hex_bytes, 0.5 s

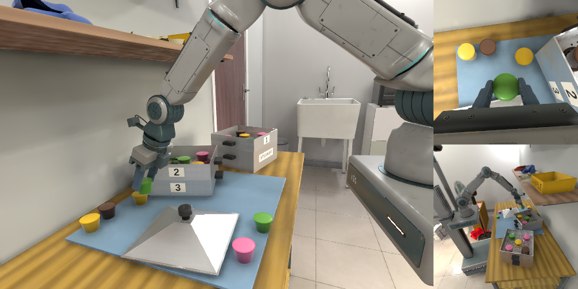R -214 268 610, -40 90 17, 41 0 91, 47. Camera 382, -1 27 96, 100 4 0

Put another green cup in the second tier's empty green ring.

8FCCFF55F7177F99D4966
